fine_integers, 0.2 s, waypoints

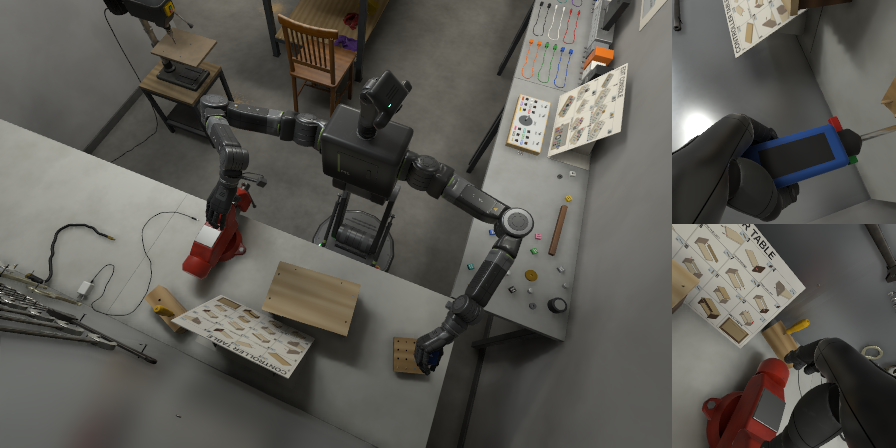R 402 -327 333, 0 -17 -98, 100 0 0, 96, tips 15 -12 123, 21 105 124, 4 106 125, -13 107 121, -28 104 102. L 573 463 225, 78 33 -53, -39 92 -2, 9, tips 14 -32 123, 21 -64 125, 5 -48 123, -13 -55 121, -28 -56 109. Base. Camera 710 220 1380, -37 -17 -91, -41 91 -1
40222,-32663,33308,21289,21300,-1864,9600,1519,-1200,12288,2099,10545,12431,384,10600,12505,-1290,10710,12146,-2757,10388,10246,57345,46300,22478,-4390,20868,2230,852,1442,-3231,12316,2130,-6372,12456,468,-4795,12260,-1272,-5520,12146,-2796,-5633,10928,0,0,0

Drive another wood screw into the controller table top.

40155,-32709,33282,21438,21263,-1810,9566,1551,-1229,12333,2137,10460,12448,390,10619,12502,-1284,10669,12179,-2812,10580,10125,57368,46497,21791,-4416,20889,2280,0,1318,-4647,11911,2090,-5476,12243,467,-4717,12308,-1231,-5369,12096,-2789,-5630,10929,-11,19,13
